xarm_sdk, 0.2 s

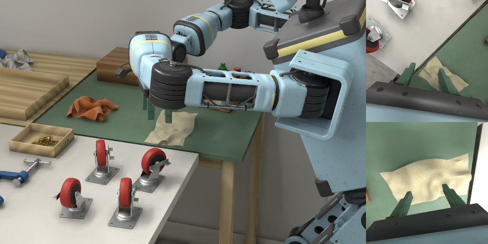R 517 6 910, 0 0 -100, -19 98 0, 76. L 528 156 983, 1 0 -100, 59 -81 1, 58. Base. Camera -161 1634 1748, 33 -84 -44, -93 -37 1
right.set_servo_cartesian([517.4, 6.5, 909.8, 179.8, 0.1, -169.2])
right.set_gripper_position(586)
left.set_servo_cartesian([528.2, 156.5, 983.1, 179.6, -0.5, 35.9])
left.set_gripper_position(446)
base.move(0.0, 0.0, 0.0)

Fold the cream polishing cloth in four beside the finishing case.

right.set_servo_cartesian([517.9, 10.3, 886.5, 179.7, 0.1, -169.2])
left.set_servo_cartesian([528.2, 156.4, 982.9, 179.6, -0.5, 35.9])
